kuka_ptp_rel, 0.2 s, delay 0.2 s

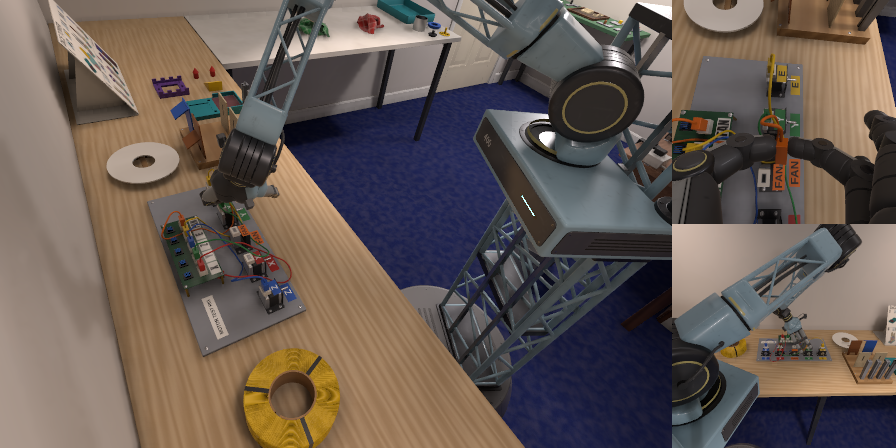R joints 29 64 45 109 79 -70 50, 728 -94 137, 21 -55 -81, -89 -44 6, 8, tips 0 -19 158, 30 98 175, 0 13 160, -30 98 175. Torso joints 665. Base. Camera 600 590 762, -14 -68 -72, -99 7 12

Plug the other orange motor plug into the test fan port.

PTP_REL {A1 -0.97, A2 1.62, A3 -0.81, A4 -1.16, A5 -1.04, A6 -0.51, A7 0.73}
GRIP(0.0)
